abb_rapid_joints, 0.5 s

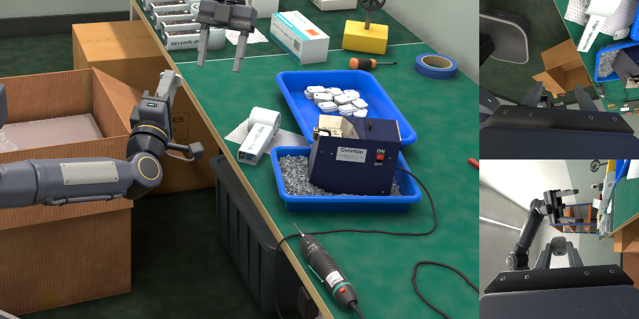R joints 0 107 60 55 32 54 -40, 460 309 211, -24 91 35, -9 33 -94, 30. L joints 31 38 -12 65 19 80 54, 493 451 207, 11 -49 -86, 99 17 3, 64. Torso joints 517. Camera 1121 -878 903, -33 78 -53, 90 43 7
T_ROB_R: MoveAbsJ [-0.4,107.5,60.2,55.4,32.4,54.0,-39.9], vmax, fine, tool0;
T_ROB_R: g_MoveTo 30.0;
T_ROB_L: MoveAbsJ [30.5,37.8,-11.9,65.1,19.0,79.6,54.1], vmax, fine, tool0;
T_ROB_L: g_MoveTo 64.3;
Set_torso [517.0];

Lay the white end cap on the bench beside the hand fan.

T_ROB_R: MoveAbsJ [-0.4,107.5,60.2,55.3,32.4,54.0,-39.9], vmax, fine, tool0;
T_ROB_R: g_MoveTo 0.0;
T_ROB_L: MoveAbsJ [42.5,35.5,-4.2,77.8,38.4,89.5,46.0], vmax, fine, tool0;
